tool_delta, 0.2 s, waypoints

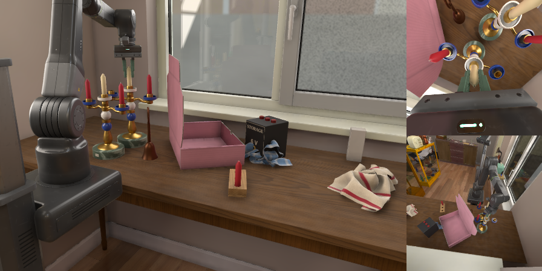R -313 206 1451, 0 100 0, -98 0 -22, 18. Base. Camera 1373, 0 31 95, 100 -2 0

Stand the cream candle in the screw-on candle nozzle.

R501500505500500500514 B500500500
